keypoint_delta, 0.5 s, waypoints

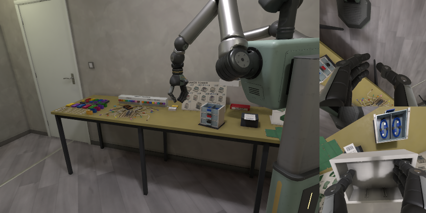R 540 323 1475, 4 100 -3, -75 5 66, 94, tips 0 -54 148, 23 58 148, 0 58 148, -23 58 148. L 89 325 1064, -1 100 0, -93 -1 -36, 15, tips 0 17 144, 23 -15 146, 0 -16 146, -23 -15 146. Base. Camera 659, -1 32 95, 100 4 0

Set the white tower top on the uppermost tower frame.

R501500500513499488486500512t500488497i500506498m500506498r500507499 L501500500495499498504499502t500500500i500500500m500500500r500499500 B503595528
